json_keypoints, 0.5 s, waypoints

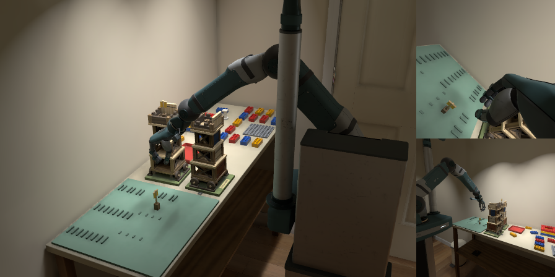R 93 647 194, 4 2 -100, 3 100 2, 16, tips 15 31 124, 21 62 125, 4 63 125. Base. Camera -1066 -63 931, 82 37 -44, 40 -92 -3
{"arm": {"points": [88.7, 644.3, 314.2, 92.6, 628.7, 193.9, 93.5, 665.0, 194.7], "thumb": [15.1, 31.3, 124.3], "index": [20.6, 62.3, 125.3], "middle": [4.5, 62.8, 125.5]}, "base": [0.0, 0.0, 0.000]}

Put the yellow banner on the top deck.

{"arm": {"points": [49.6, 654.2, 242.9, 46.5, 639.3, 122.5, 47.9, 675.4, 123.4], "thumb": [15.2, 31.9, 124.2], "index": [20.6, 62.0, 125.6], "middle": [4.5, 62.4, 125.4]}, "base": [-0.1, 0.0, 0.000]}
